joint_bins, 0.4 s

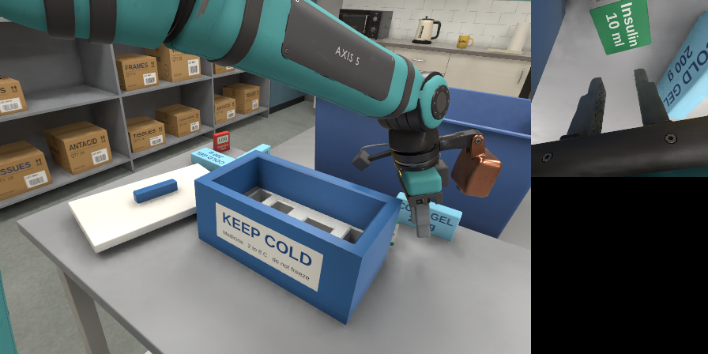R joints 19 4 107 -14 57 48, 677 -254 64, 15 -26 -95, 87 50 0, 31. Camera 134 -327 399, 69 54 -48, 64 -77 4

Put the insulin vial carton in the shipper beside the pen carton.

126 127 110 161 174 110 115
